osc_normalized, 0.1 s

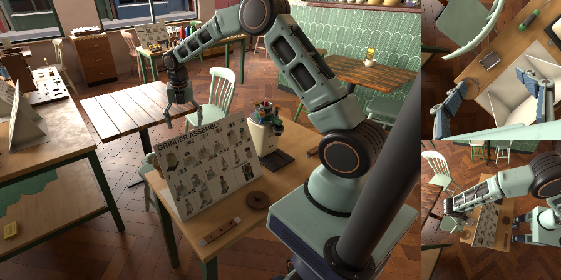R 631 94 236, 10 -8 -99, -50 -87 2, 112. Base. Camera -136 486 734, 68 -46 -57, -58 -82 -3

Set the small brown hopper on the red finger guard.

[0.009, 0.123, -0.079, 0.021, 0.031, -0.001, -0.62, 0.000, 0.000, 0.000]
